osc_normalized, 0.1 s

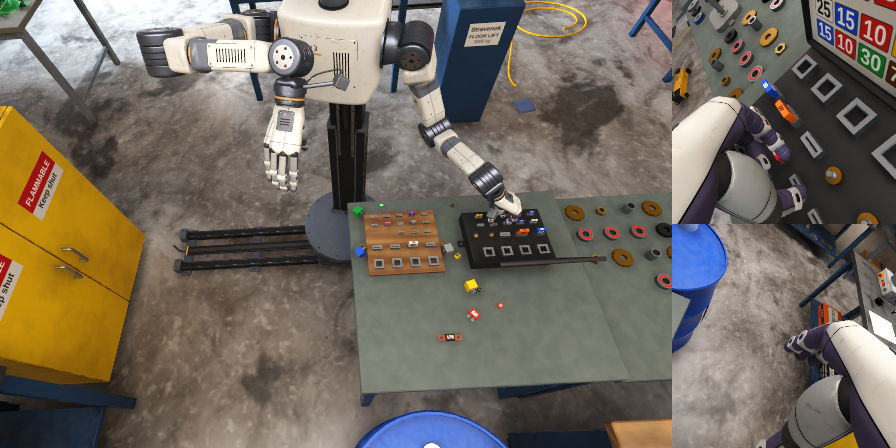R 520 19 1380, 0 0 -100, 100 0 0, 96, tips 15 -12 123, 21 106 124, 4 106 125, -13 107 122, -28 104 102. L 316 583 983, 0 -2 -100, 10 -99 2, 15, tips 15 -25 124, 15 -68 125, 6 -44 74, -10 -40 66, -21 -39 59. Base. Camera 1008 240 2019, -48 -14 -86, -22 98 -4

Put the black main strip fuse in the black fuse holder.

[0.000, 0.000, 0.000, 0.000, 0.000, 0.000, -1.00, 0.000, 0.000, 0.000, 0.000, 0.000, 0.000, 0.000, 0.000, 0.000, 0.000, 0.000, 0.000, 0.000, 0.000, 0.000, 0.099, -0.135, 0.006, 0.006, -0.002, -0.127, 0.66, 0.000, 0.000, 0.000, 0.000, 0.000, 0.000, 0.000, 0.000, 0.000, 0.000, 0.000, 0.000, 0.000, 0.000, 0.000, 0.000, 0.000, 0.000]
